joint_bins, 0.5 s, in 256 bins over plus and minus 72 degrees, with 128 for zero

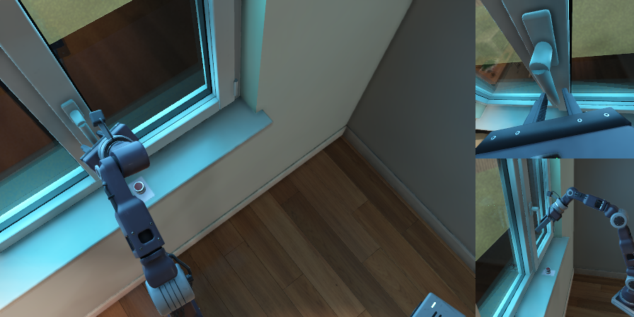R joints -17 17 12 56 13 65 -23, 566 246 335, 47 55 -70, 76 -65 0, 36. Camera 151 -76 1198, 39 -1 -92, -2 -100 0

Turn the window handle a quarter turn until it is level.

125 127 126 130 121 126 126 1
